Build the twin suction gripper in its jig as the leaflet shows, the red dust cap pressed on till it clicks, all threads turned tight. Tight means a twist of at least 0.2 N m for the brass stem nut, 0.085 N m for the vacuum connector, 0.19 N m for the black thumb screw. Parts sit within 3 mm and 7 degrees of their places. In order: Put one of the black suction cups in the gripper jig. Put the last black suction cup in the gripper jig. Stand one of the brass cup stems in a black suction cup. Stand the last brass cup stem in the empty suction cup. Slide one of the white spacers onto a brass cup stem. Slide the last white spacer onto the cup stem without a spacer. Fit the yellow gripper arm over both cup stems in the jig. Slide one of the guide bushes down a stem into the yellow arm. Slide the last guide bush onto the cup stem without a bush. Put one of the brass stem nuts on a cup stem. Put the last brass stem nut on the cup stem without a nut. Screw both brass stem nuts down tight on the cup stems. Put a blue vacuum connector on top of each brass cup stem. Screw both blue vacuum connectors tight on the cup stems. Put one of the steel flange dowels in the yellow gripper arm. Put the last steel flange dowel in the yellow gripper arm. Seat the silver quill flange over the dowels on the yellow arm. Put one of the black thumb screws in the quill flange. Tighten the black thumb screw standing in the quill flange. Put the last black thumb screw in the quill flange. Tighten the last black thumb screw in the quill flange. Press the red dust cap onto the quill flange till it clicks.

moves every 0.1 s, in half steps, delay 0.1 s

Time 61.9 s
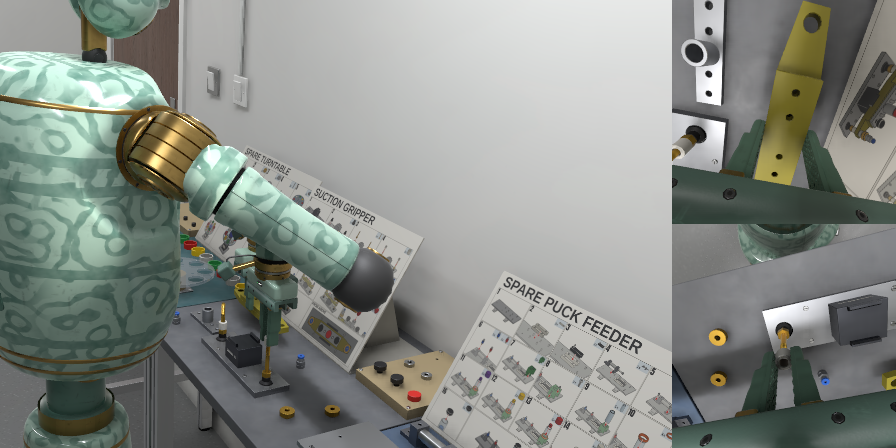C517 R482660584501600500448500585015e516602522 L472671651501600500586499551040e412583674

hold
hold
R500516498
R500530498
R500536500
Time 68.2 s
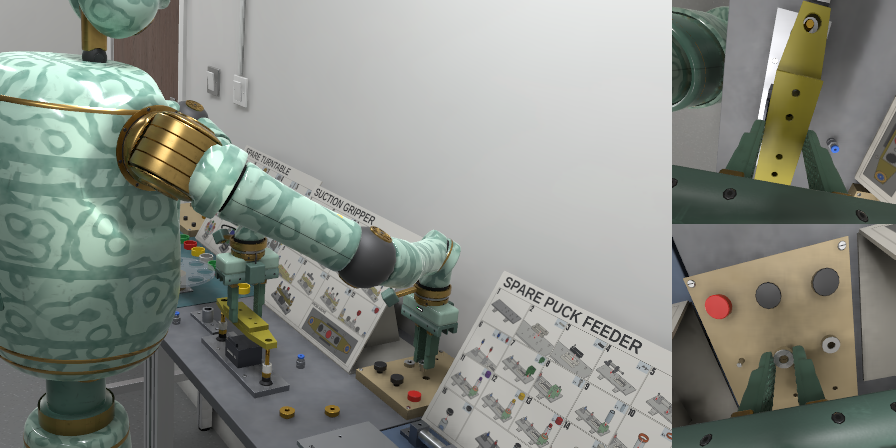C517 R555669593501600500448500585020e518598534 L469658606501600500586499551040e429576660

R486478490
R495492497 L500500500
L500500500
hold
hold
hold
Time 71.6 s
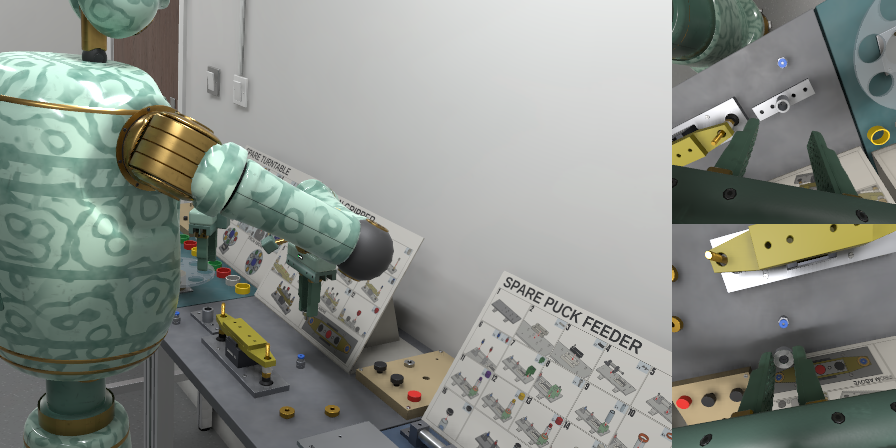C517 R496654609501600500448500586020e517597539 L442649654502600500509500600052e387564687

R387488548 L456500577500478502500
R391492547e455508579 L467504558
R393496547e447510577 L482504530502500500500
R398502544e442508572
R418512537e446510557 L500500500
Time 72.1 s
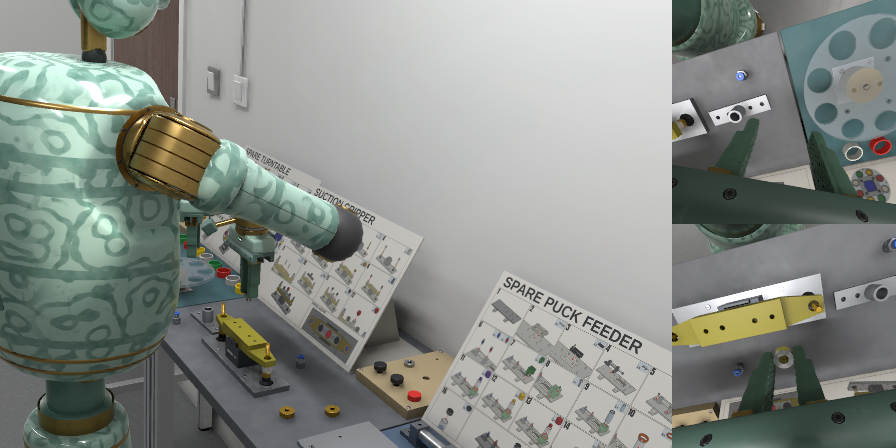C517 R466652623500600500448501585020e507598561 L433649670501600500496500600052e370563690

R442520524e458516535
R470514513
R491504504
hold
hold
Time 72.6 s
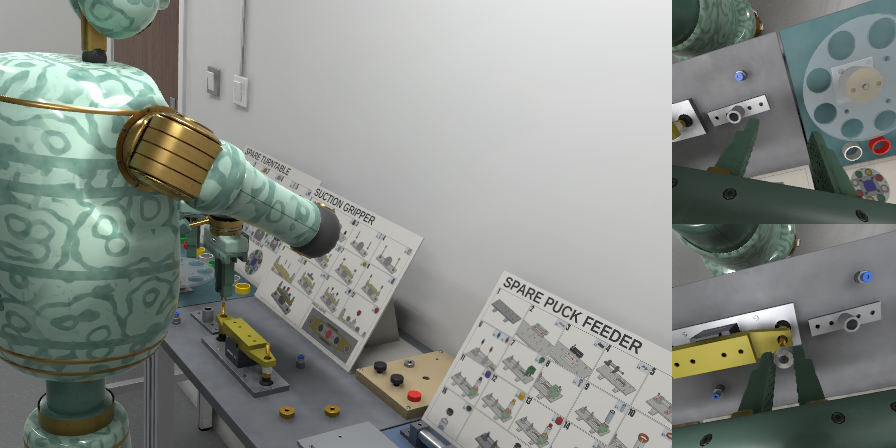C517 R456655628500600500448500585020e498600570 L433649670501600501496499600052e370563690

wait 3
R500498498
hold
R500500498
hold
hold
R500502498
R500504498
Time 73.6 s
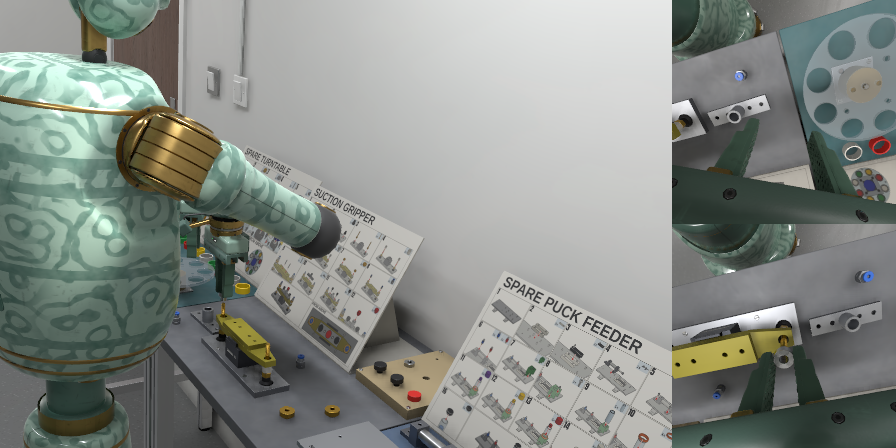C517 R456655627500600500448500585020e498600569 L433649670501600501496499600052e370563690

R500506500
R500508500
R500510500
R500510500
R500508498
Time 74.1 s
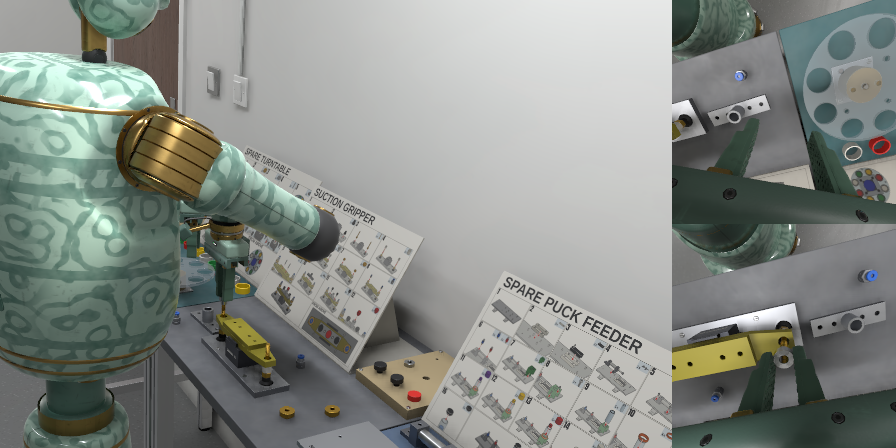C517 R457658627500600500448500585020e497601569 L433649670501600501496499600052e370563690

R499502498
hold
hold
R500518500
R500534500
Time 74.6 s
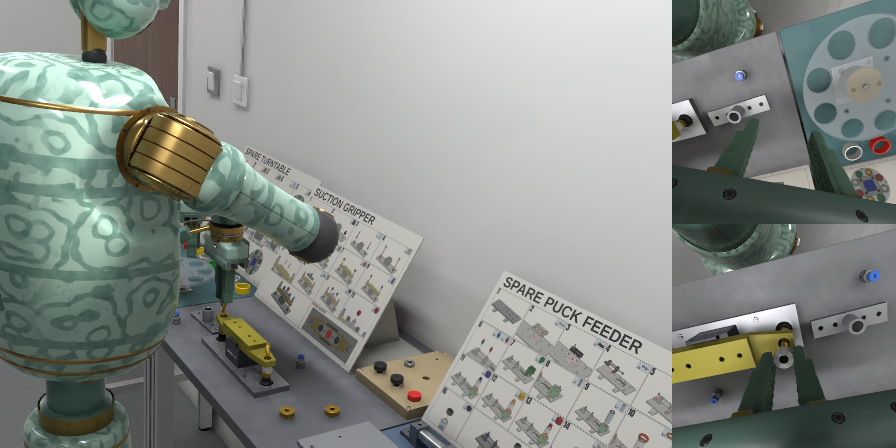C517 R456659627500600500448500585020e497602568 L433649670501600501496499600052e370563690

R500530498
R500516498
R500510500
R500510500
R500510500
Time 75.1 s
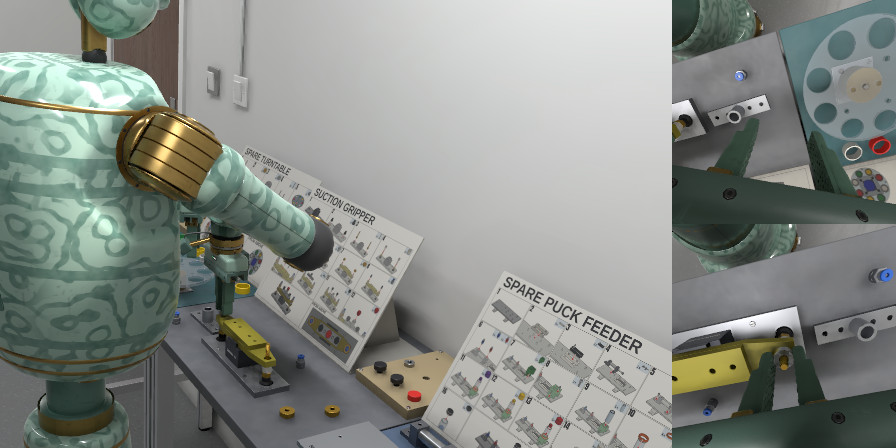C517 R457665627500600500448500585020e495605567 L433649670501600501496499600052e370563690

R500508498
hold
hold
R500500500
hold
hold
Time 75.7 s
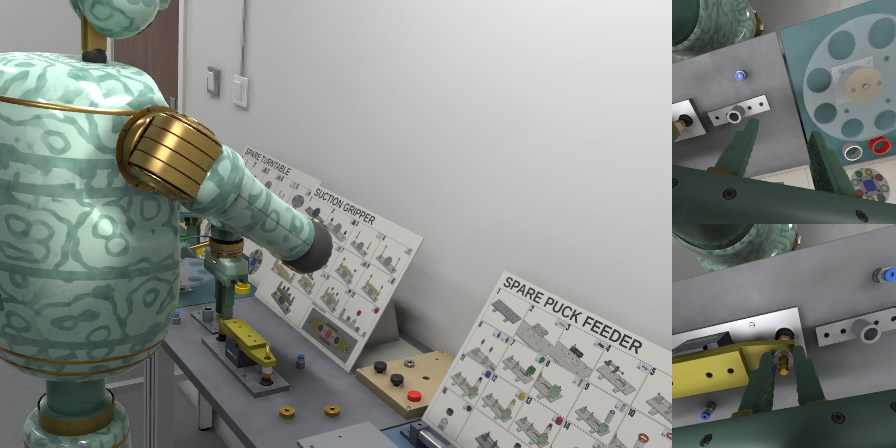C517 R457667627500600500448500585020e495606567 L433649670501600501496499600052e370563690

R500500500500502500511
hold
hold
hold
R499496498
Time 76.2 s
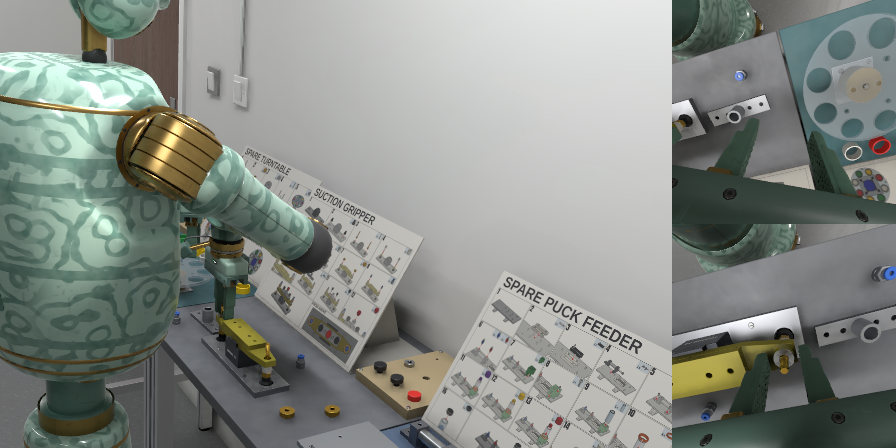C517 R457667627500600500449500586031e495606567 L433649670501600501496499600052e370563690

R499484498
R502470499
R517456490
R536448478500500500506
R567456463
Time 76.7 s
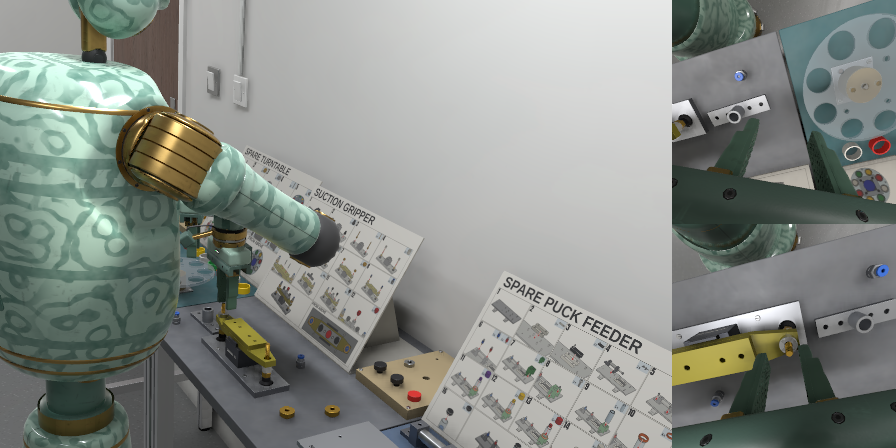C517 R459659626500600500449500586031e498603567 L433649670501600501496499600052e370563690

R593468451e562480435
R606482447498500500500e557488422
R611492446498496500500e550490416
R614502449501480496500e542494416
R615508453503462495500e532500415
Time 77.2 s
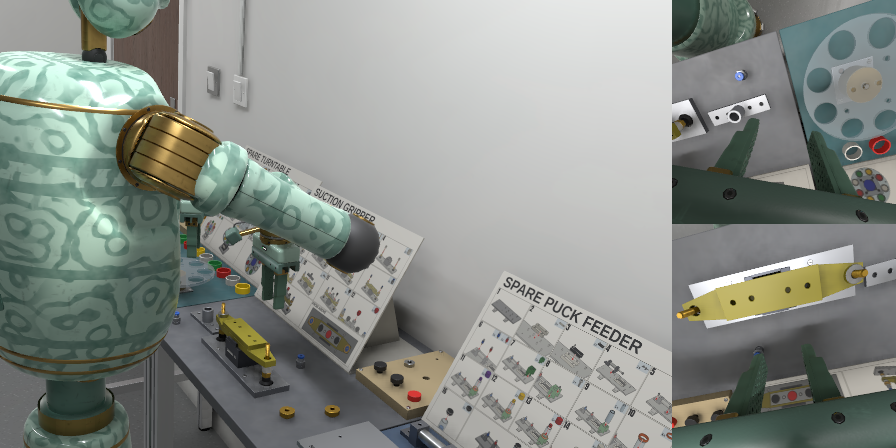C517 R488653612501600501443500582037e515598545 L433649670501600501496499600052e370563690

R618514460506442493500 L498498500
R616520466508426492500
R615524471511414490500
R615528478514408493500
R613532485514408495500
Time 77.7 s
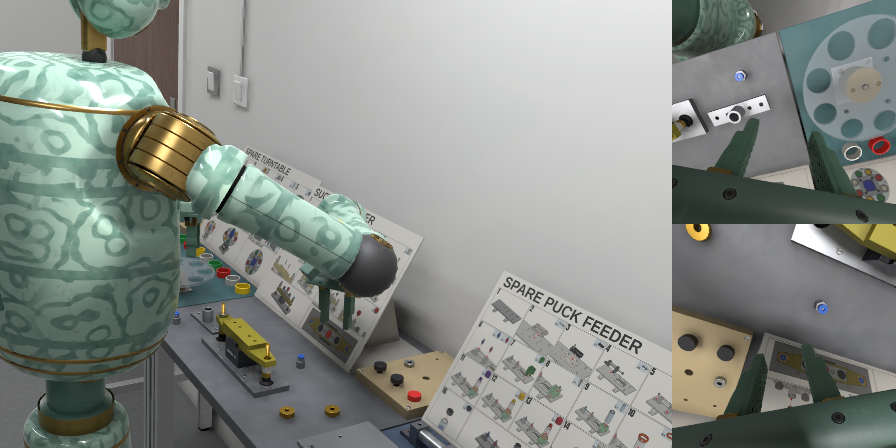C517 R516658603504599510406500535037e518599528 L433649670501600501496499600052e370563690

R609536495515412498500
R606540506515416500500 L500500500
R601544517514424502500
R582540525512442501500
R558534525508460500500
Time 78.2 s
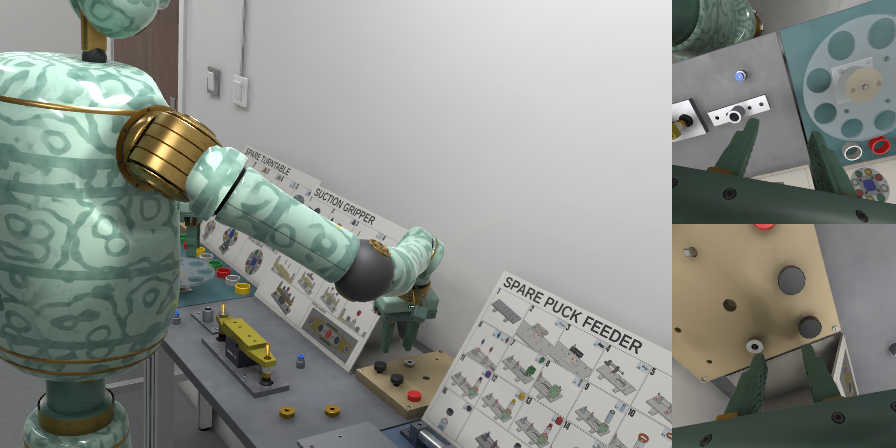C517 R546670604489597520410499457037e516601532 L433649670501600501496499600052e370563690

R530520518504478499500
hold
hold
hold
hold
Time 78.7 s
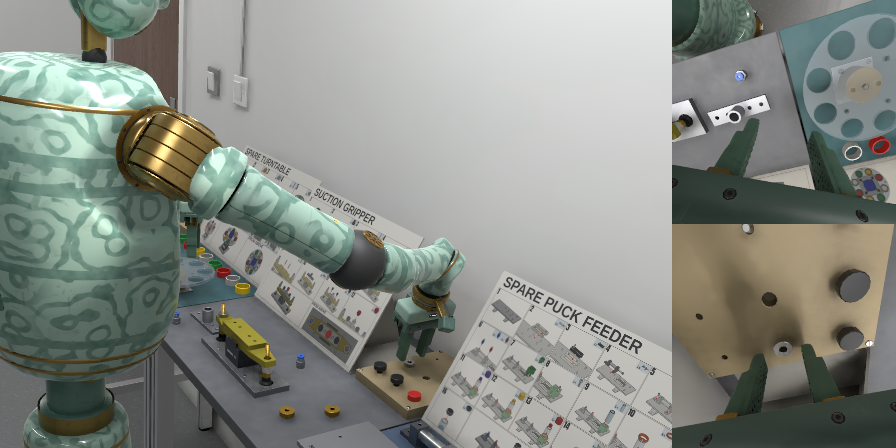C517 R550673606487597521414500448037e515601539 L433649670501600501496499600052e370563690

hold
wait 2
R498498501
hold
hold
R500500500
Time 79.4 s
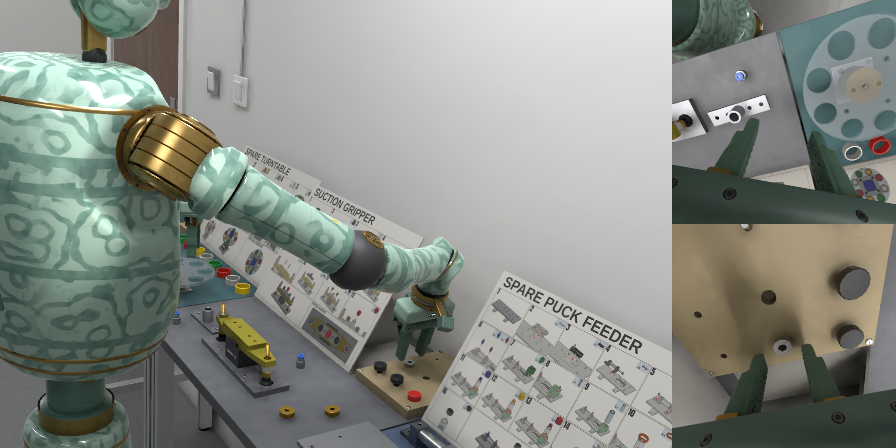C517 R550673606487597521414500448037e515601539 L433649670501600501496499600052e370563690

R500506500
R498518501
R497522503
R498516500
R500506500500500498478
